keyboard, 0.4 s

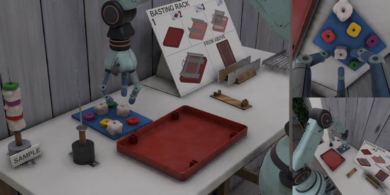R -78 550 1215, 0 100 -1, -80 0 59, 53, tips 0 -34 147, 30 17 147, -30 17 147. Base. Camera 618, -1 41 91, 100 1 0

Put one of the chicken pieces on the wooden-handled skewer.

> d1 f28 w1 x1
